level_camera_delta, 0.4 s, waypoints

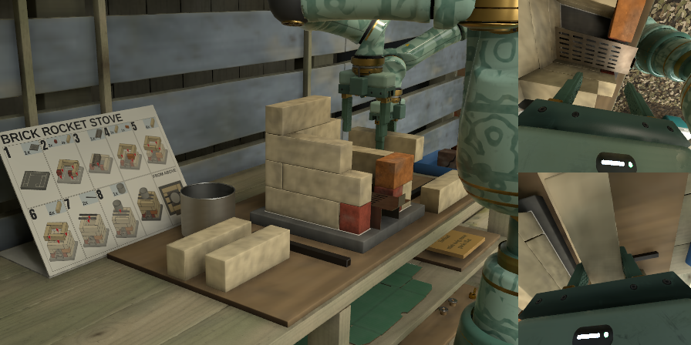R 335 390 1645, -1 100 0, 62 1 78, 49. L 226 280 1336, 0 100 1, 79 0 -62, 76. Base. Camera 528, 0 27 96, 100 0 0

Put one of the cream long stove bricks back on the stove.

R497457434500500499490 L427491434499500500500 B500500500
